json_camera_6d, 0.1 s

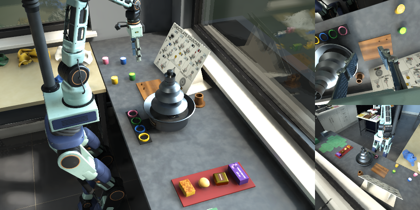R -112 -267 1826, 4 78 62, -32 -58 75, 62. Base. Camera 1971, 0 -79 -62
{"arm": {"position": [-0.112, -0.267, 1.826], "rotation": [-0.948, 0.225, -0.226, -0.316, -0.578, 0.753], "gripper": 0.062}, "base": [0.000, 0.000, 0.000]}

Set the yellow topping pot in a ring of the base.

{"arm": {"position": [-0.147, -0.262, 1.878], "rotation": [-0.948, 0.225, -0.227, -0.317, -0.584, 0.748], "gripper": 0.062}, "base": [0.000, 0.000, 0.000]}
